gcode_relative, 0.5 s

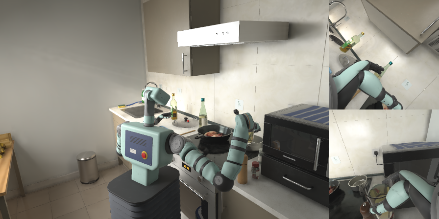R 284 -517 297, 52 55 -65, 73 -69 0, 59, tips 12 2 105, 17 75 108, 3 72 105. L 511 209 216, 43 -89 16, -89 -44 -7, 81, tips 13 10 103, 18 -89 104, 3 -89 105. Base. Camera -864 -907 741, 74 63 -26, 63 -77 -5

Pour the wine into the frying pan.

T1 G91 G1 X63.3 Y79.3 Z-5.4 A0.0 B0.2 C15.4 S43.5
T2 G91 G1 X0.4 Y0.1 Z-0.2
